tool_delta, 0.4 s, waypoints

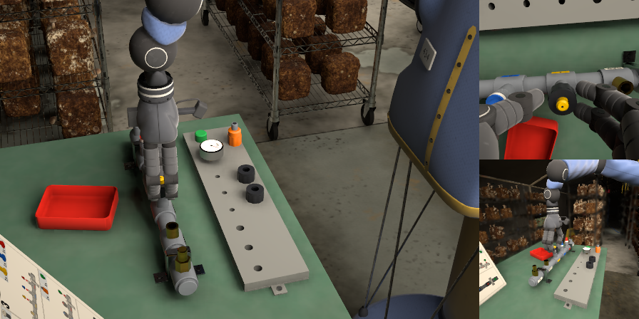R -136 776 1029, -1 100 -1, 15 -1 -99, 37, tips 0 -30 176, 15 30 178, -15 29 178. Camera 862, 0 58 82, 100 -1 0

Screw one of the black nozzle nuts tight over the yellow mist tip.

R497501499499500407501t500500500i500500500m500501500
